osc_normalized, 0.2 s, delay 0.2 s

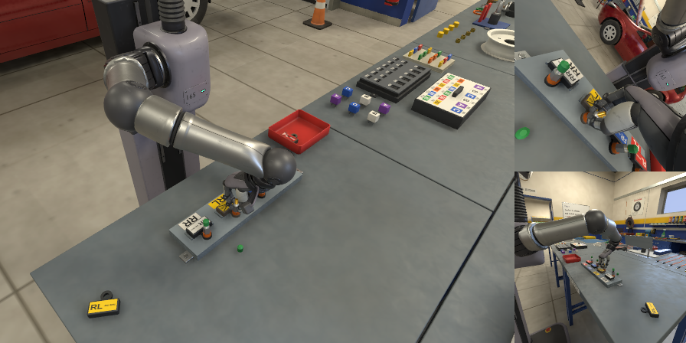R 452 -158 902, 0 0 -100, -100 -4 0, 6, tips 13 29 104, 21 47 106, 5 49 105, -8 35 48. Base. Camera 852 -548 1524, -49 55 -68, 72 69 4

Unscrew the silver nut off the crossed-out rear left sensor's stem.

[-0.002, -0.002, 0.000, 0.004, -0.004, 0.614, 1.00, 0.000, 0.000, 0.000, 0.000, 0.000, 0.000, 0.000, 0.000, 0.000, 0.000, 0.000, 0.000, 0.000, 0.000, 0.000]
